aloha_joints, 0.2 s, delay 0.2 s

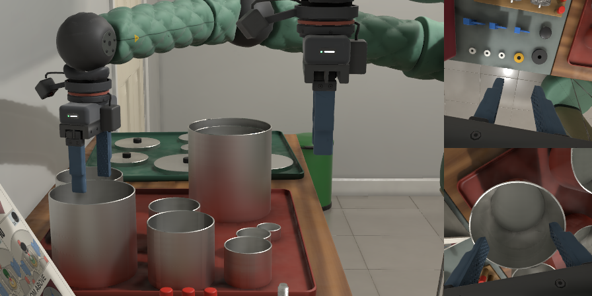R joints 102 -14 -96 56 -76 88 -101, 793 386 163, 1 0 -100, -17 -99 0, 81. L joints 43 113 -29 121 113 -95 18, 451 636 287, 0 0 -100, 1 -100 0, 38. Torso joints 487. Base. Camera 486 1470 479, 9 -97 -24, -100 -9 0
[0.753, 1.976, -0.504, 2.103, 1.965, -1.656, 0.314, 0.34, 1.780, -0.245, -1.683, 0.982, -1.322, 1.541, -1.762, 0.74, 0.487, 0.000, 0.000, 0.000]

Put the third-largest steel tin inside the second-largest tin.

[0.753, 1.976, -0.504, 2.104, 1.965, -1.656, 0.314, 0.34, 1.736, -0.244, -1.710, 0.994, -1.348, 1.503, -1.745, 0.74, 0.487, 0.000, 0.000, 0.000]
